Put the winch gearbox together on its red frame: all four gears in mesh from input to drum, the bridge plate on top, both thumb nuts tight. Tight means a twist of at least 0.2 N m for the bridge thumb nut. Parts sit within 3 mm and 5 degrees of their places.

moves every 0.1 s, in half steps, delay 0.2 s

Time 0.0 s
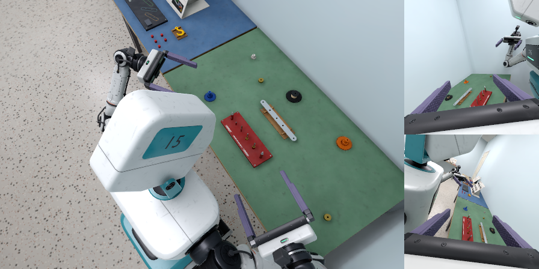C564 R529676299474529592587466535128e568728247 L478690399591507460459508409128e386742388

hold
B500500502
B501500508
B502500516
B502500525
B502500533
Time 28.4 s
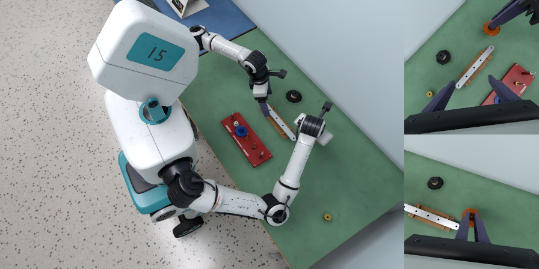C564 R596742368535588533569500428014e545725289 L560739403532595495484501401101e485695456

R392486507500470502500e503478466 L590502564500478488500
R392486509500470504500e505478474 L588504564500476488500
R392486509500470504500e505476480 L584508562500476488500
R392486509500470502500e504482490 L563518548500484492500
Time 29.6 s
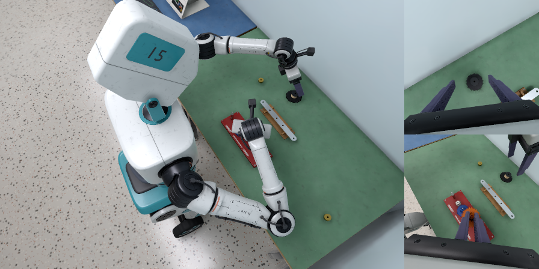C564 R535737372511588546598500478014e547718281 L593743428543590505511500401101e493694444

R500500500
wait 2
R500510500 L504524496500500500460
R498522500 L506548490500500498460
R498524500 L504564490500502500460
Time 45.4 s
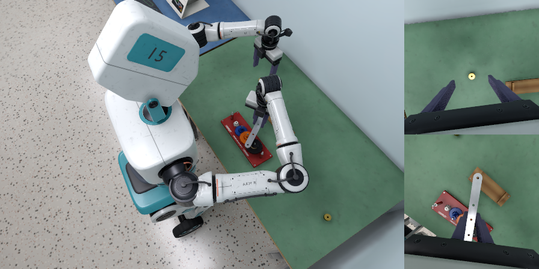C564 R544742380500600501590500457023e554690307 L558749451500600499553499415100e484693458

R470494483500428502500
R474496485500428502500
R476500487500428500500
R480504489500434500500
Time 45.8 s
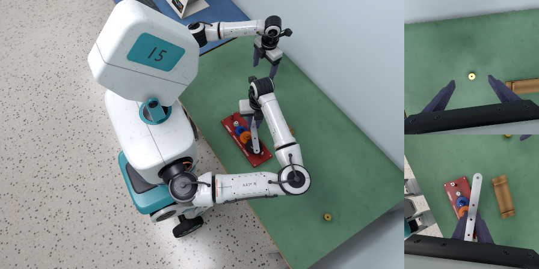C564 R538741376500600500599500511023e554687304 L558749451500600499553499415100e484693458

R482512490500458500500
R484518492500482500500
R490514496500494500500
hold
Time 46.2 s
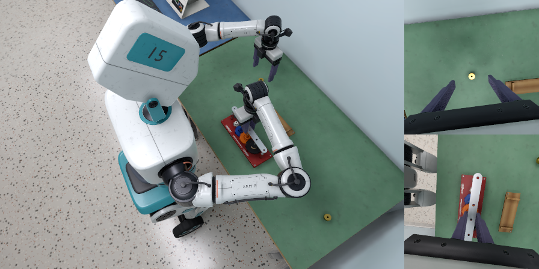C564 R534743374500600501587499549023e554688303 L558748451500600499553499415100e484693458

hold
hold
hold
R500508500 L500522500500500500460
R500514500 L500544498500500500460
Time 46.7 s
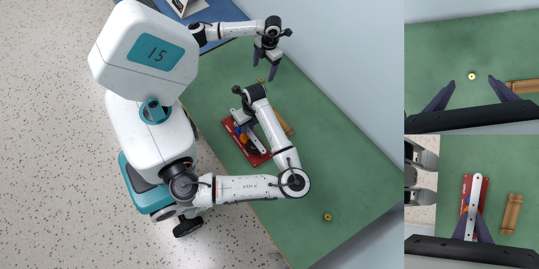C564 R533744374500600501587500550023e554689302 L558748451500600500553499415100e484693458

R500516500 L500556498502500500460
R500512500500498500500 L500554500
R500510500 L498546500500500500460
R500512500 L500532500498500500474
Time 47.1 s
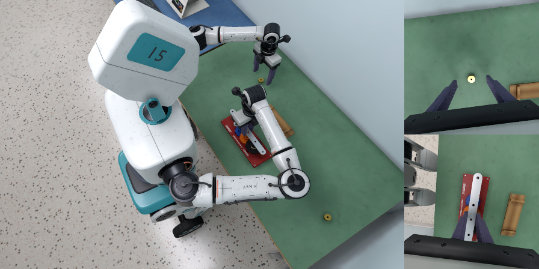C564 R533747374500600500587500550023e554691302 L558758451500600500553500415077e483696458

R500512500 L500516500
R500512500
R500512500
R500510500
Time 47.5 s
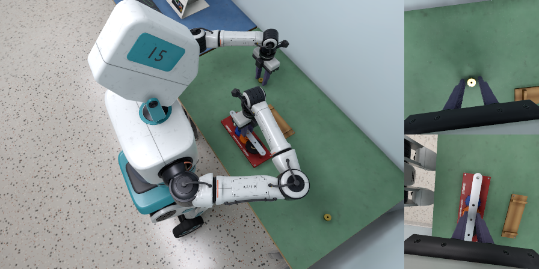C564 R533749374500600500586500551023e554692302 L558764451500600500553500415040e483700458

R500506500
hold
hold
R500502500500500500515 L500500500500500500460
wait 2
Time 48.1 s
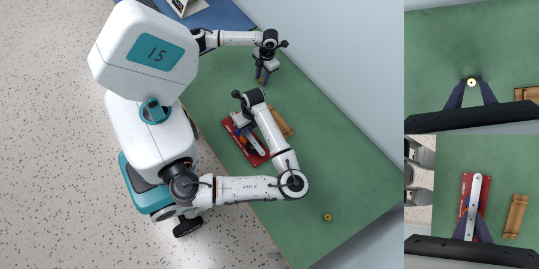C564 R533751374500600500586500551023e554693302 L558763451500600500553500415040e483700458

hold
hold
hold
hold
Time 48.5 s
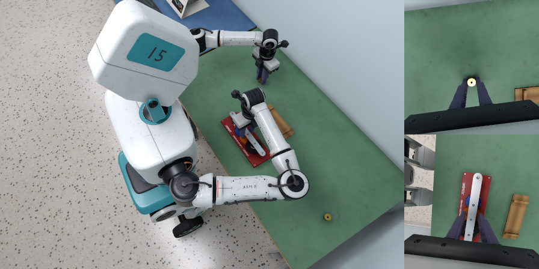C564 R533751374500600500586500551038e554693302 L558763451500600500553500415025e483700458

hold
R500478500 L500478500
R504456496500500500540 L496456494500496500500
R519446478500492500540 L481442473500482500500
R535450455500484500540 L461444449502468502500
R552470435500478500540 L450456431500458502500
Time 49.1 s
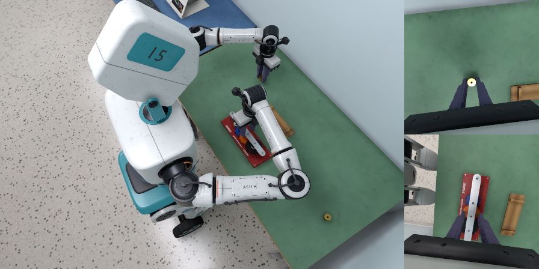C564 R534745373500600500586500551038e554691302 L557757450500600500556499417025e483698458

R562494426500474500540 L444468421500452502500
R566506422498472502540 L440476418500450502500e486488516
R566506420498470500526 L440476416498450502500e486470516
R564504420500470500500 L438476418498448502500e494472508
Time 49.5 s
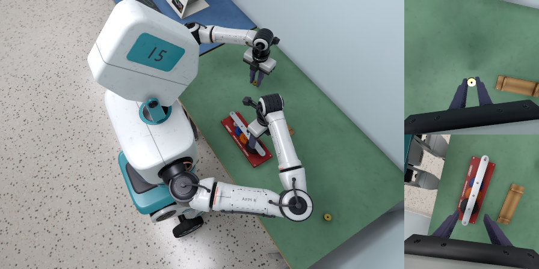C564 R545740359500600501576499566085e553689287 L546748434501600501579500439025e479697463

R564506420500472500500e485500458 L440476416498448502500e500466500
R566508420498472498500e472500435 L440478416498448504500e506468494
R566506418500472498500 L440476416498448502500
R566504418500472498500 L440478416500448502500e514470484
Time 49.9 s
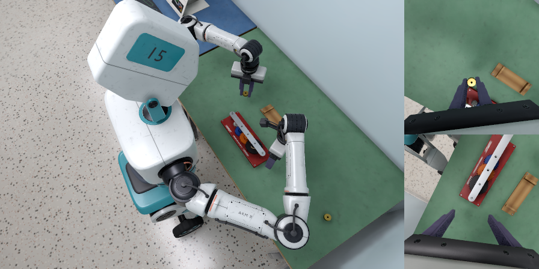C564 R560741341499600500560501580100e549690271 L533743417501600501596499473025e477690465

R566506422498470500500 L444484423500452502500e514462482
R566506422498470500500 L459500445498466502500e512480484
R566506420500470498500 L477516467498482502500e506500494
R566504420500472498500 L490516486
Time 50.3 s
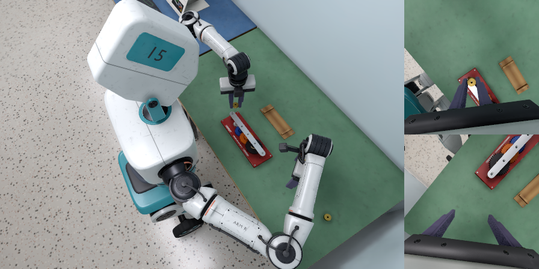C564 R574743324499600500540500591100e542690259 L521739400501600501600499509025e479683462

R566504422498472498500
R566506422498470498500
R564506422500470498500
R562508426500470498500
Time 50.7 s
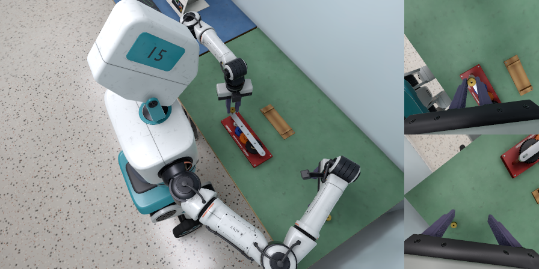C564 R588744306500600500520500598100e538691253 L519742397500600500599500514025e480683461

R556512433498470498500
R541520451498480498500
R527524469
R514516486
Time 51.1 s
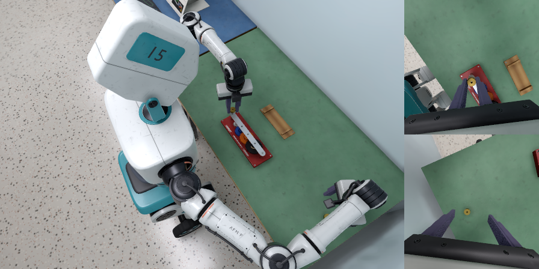C564 R601746291500600501498499600100e538691252 L519742397500600500599500514025e480683461

R504504496498500500500
hold
R500500502
hold
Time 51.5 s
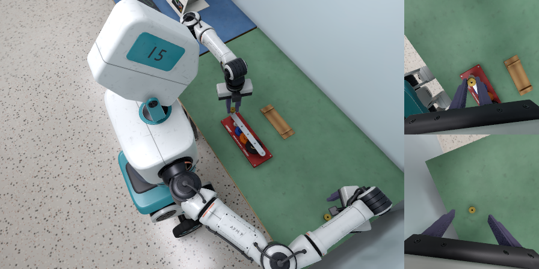C564 R604749288500600500497500600100e538692253 L519742397500600500599500514025e480683461

hold
hold
R498522500500500500460 L500508498
R496544502500500500460 L500516498
R496554502500500500460 L500518500
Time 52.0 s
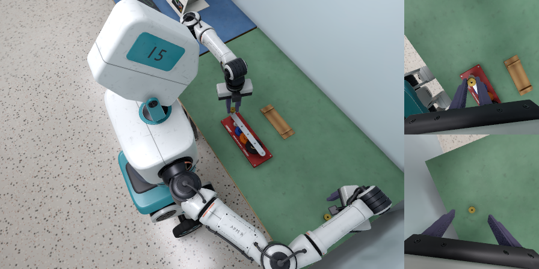C564 R604749288500600500497500600100e538692253 L519742397500600500599500514025e480683461

R498554500500500500460 L500514500
R500544500500500500471 L500512500
R500530500 L500512500
R500516500
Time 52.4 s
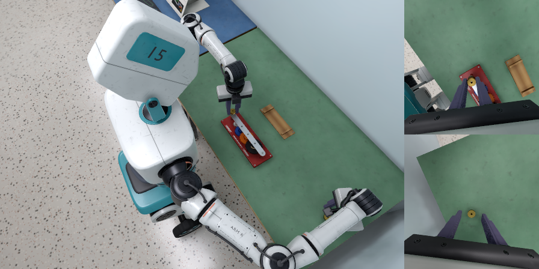C564 R603759288500600500497500600060e537695252 L519745397500600500599500514025e480685461

hold
hold
hold
hold
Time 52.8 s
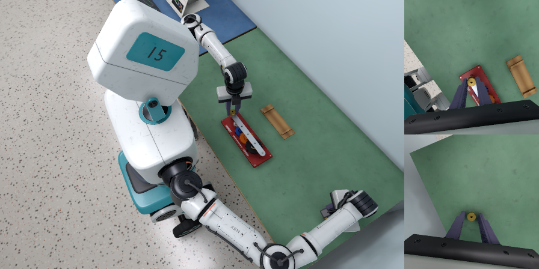C564 R603763288500600500497500600040e537696252 L519746397500600500599500514025e481686461

hold
R500500500500500500461
hold
hold
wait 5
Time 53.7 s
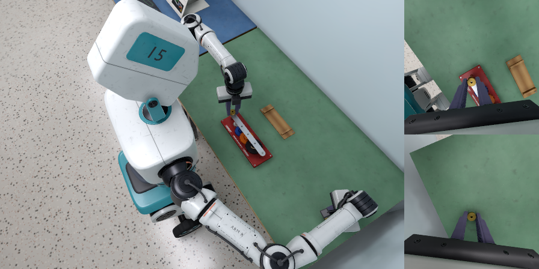C564 R603764288500600500497500600025e537696252 L519746397500600500599500514025e480686461

R500476502 L500502500500544500500
R494452508500496500500 L500502500500590500500
R473442529500482500500 L500502500498608500500
R451448553500468500500 L500502500498608500500
R438462568500458500500 L500502500500608500500
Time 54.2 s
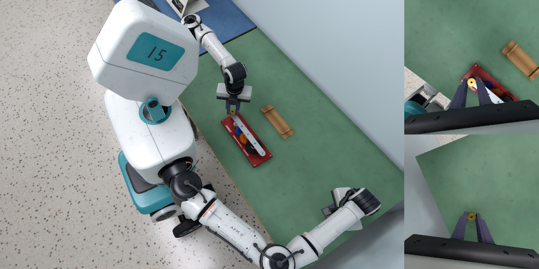C564 R602757289500600500494500600025e537694252 L519747397500600500596500471025e481686461

R430474576502454502500e502488500 L500502500500610500500
R428480580502454502500 L500502500500610500500
R426480580500452502500 L500502500500608500500
R426480582500452502500 L500502500498608500500
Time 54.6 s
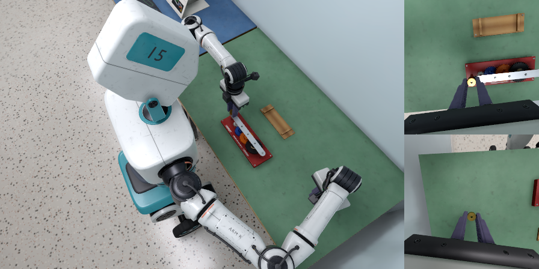C564 R588749304501600500463501593025e536692250 L519747397500600500544500410025e481688461

R428480580500452502500 L500502500498608500500
R428480580502452502500 L500502500500608500500
R428480580502454502500 L500502500500610500500
R428480580500454502500 L500502500498610500500
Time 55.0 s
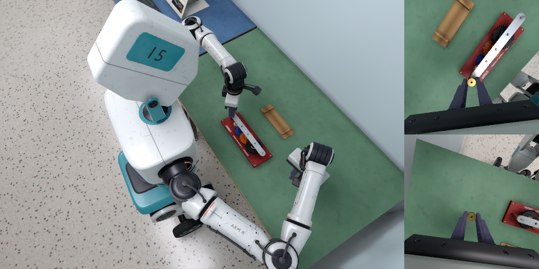C564 R572745322501600500433501574025e539691255 L519747397500600500466500406025e481689461

R428480580500452502500e533488557 L500502500498608500500e500504502
R428482578500452502500 L500502500500608500500
R434486574502454500500 L500502500500610500500
R451504555502468500500 L500502500500610500500
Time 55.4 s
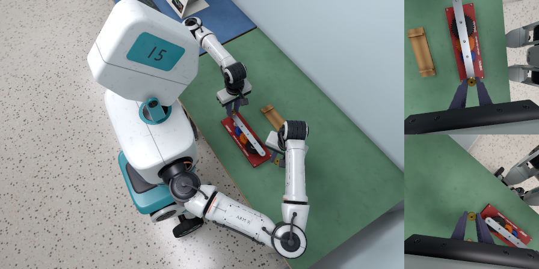C564 R556740339500600500411500546025e546690265 L519747397500600500408500461025e481690461

R471518533502482502500 L500502500500608500500
R488516514 L500502500500608500500
L500502500500608500500
L500502500500608500500
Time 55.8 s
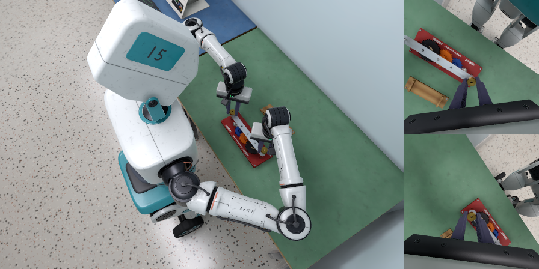C564 R547742350500600500403500525025e551690276 L519747397500600500409500541025e481690461

L500502500500608500500
L500502500500610500500
R500500500 L500502500500610500500
L500502500500608500500
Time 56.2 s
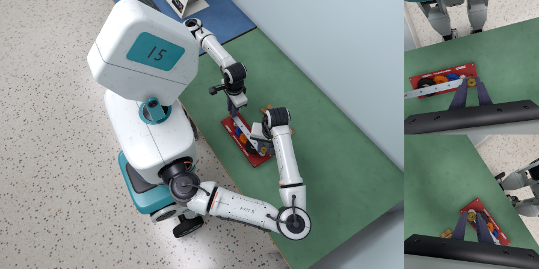C564 R547742350500600500403500526025e551691276 L519747397501600500467500595025e481691461

L500502500500608500500
L500502500500608500500
L500502500500602500500
L500502500500564500500
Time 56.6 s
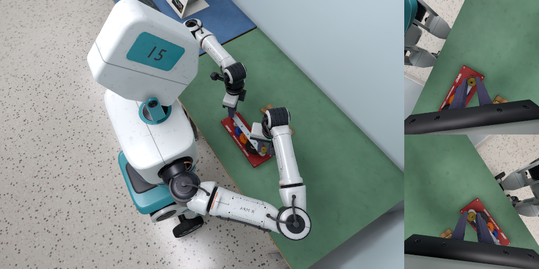C564 R547742350500600500403500526025e551691276 L519747397501600500547500588025e481691461

hold
hold
L500502500500500500500
hold
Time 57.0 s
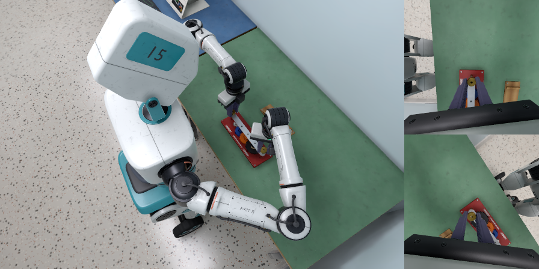C564 R547742350500600500403500526025e551691276 L519747397501600500577500564025e481692461

hold
R500508500
R500516500
R500518500
R500516500
R500514500
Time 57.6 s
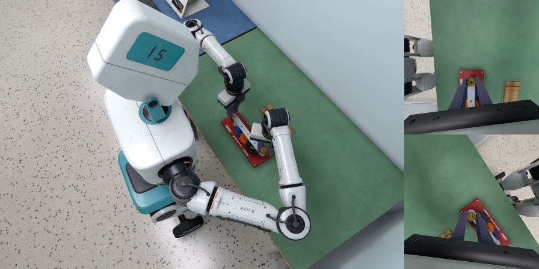C564 R547744350500600500403500526025e550691276 L519747397501600500577500564025e481692461

R500512500
hold
hold
R500502500500544500500 L500502500500500502510
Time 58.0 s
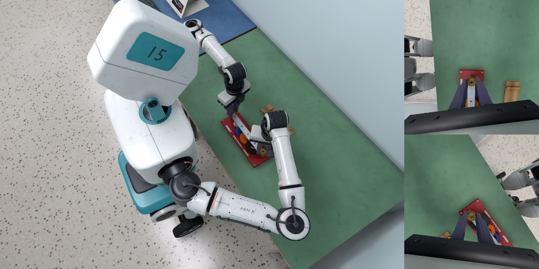C564 R547747350500600500403500526025e550693276 L519747397501600500577499564025e481692461

R500502500500590500500
R500504500500608500500
R500504500500610500500e500492502
R500504500500608500500
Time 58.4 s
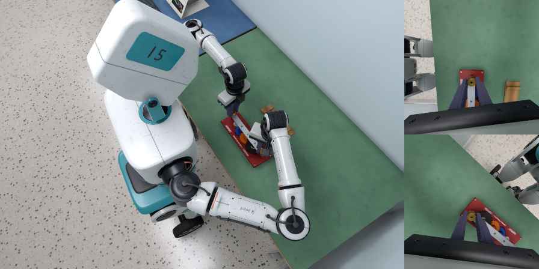C564 R547747350500600500417500555025e550693276 L519747397500600500577500564025e481692461

R500504500500608500500
R500504500500610500500 L502500500
R500504500500610500500
R500504500500608500500
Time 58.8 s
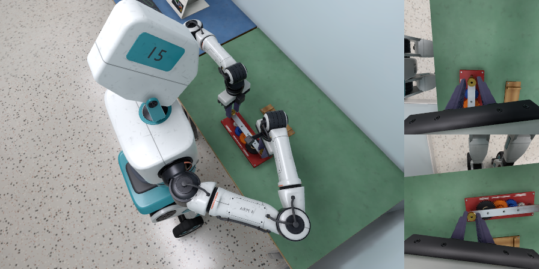C564 R547747350500600500482500598025e550692275 L519747397500600500577500564035e481692461

R500504500500608500500e500494498
R500504500500610500500
R500504500500610500500
R500504500500608500500
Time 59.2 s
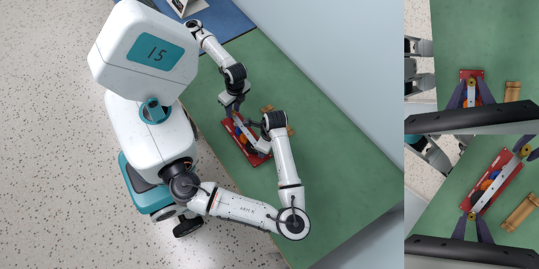C564 R547747350501600500559500580025e550691276 L519747397500600500577500564035e481692461

R500504500500608500500
R500504500500610500500
R500504500500610500500e500496496
R500504500500610500500
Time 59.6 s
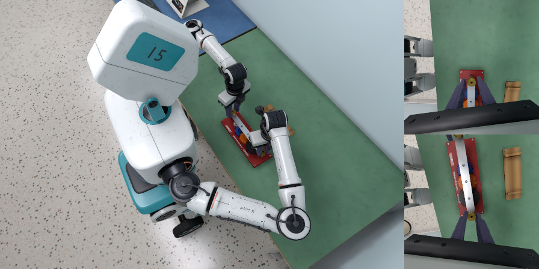C564 R547747350501600500599500512025e550691276 L519747397500600500577500564035e481692461

R500504500500608500500
R500504500500608500500
R500504500500610500500
R500504500500610500500e500496496
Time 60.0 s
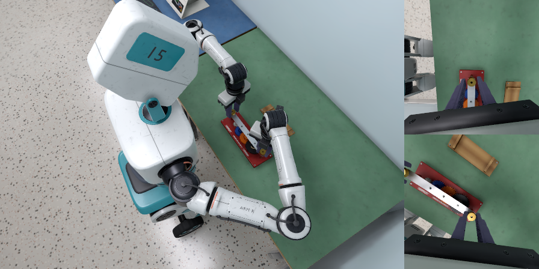C564 R547747350500600500577500436025e550690276 L519747397500600500577500564035e481692461

R500504500500608500500
R500504500500608500500
R500504500500610500500
R500504500500610500500
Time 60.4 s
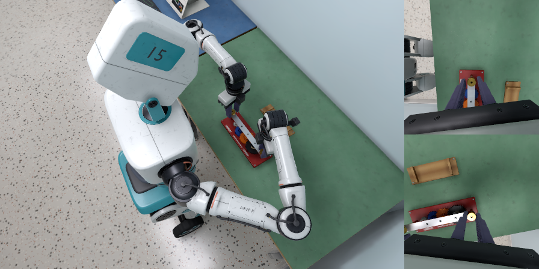C564 R547747350500600500507500400025e550690276 L519747397500600500577500564035e481692461

R500504500500610500500e498492498 Le500498500
R500504500500610500500
R500504500500602500500
R500504500500564500500
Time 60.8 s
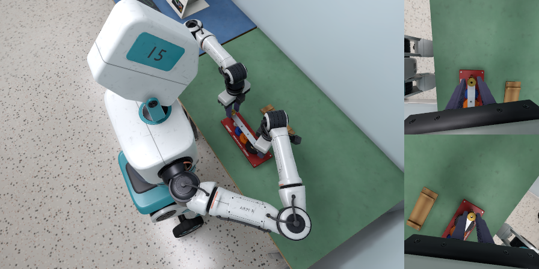C564 R547747350500600500432500427025e550689275 L519747397500600500577500564035e481692461

hold
hold
hold
R500504500500502500510
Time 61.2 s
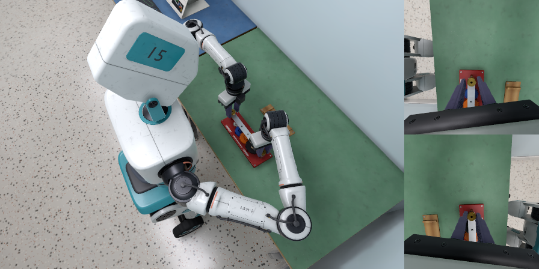C564 R547747350500600500406500467025e550689275 L519747397500600500577500564035e481692461

hold
hold
hold
hold
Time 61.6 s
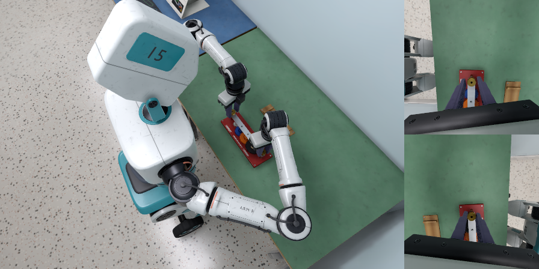C564 R547747350500600500405500468025e550689275 L519747397500600500577500564035e481692461

hold
R500500500500474500500 L500500500500474500500
R500500500500430500500 L500500500500430500500
R500500500500400500500 L500500500500400500500
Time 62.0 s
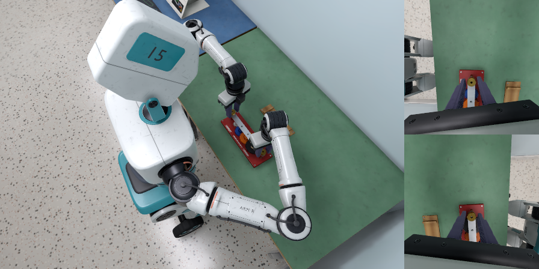C564 R547747350500600500406500466035e550689275 L519747397500600500575500566035e481692461

R500500500500390500500 L500500500500392500500
R500500500500390500500e502500500 L500500500500390500500
R500500500500390500500 L500500500500388500500
R500500500502388500500 L500500500502388500500
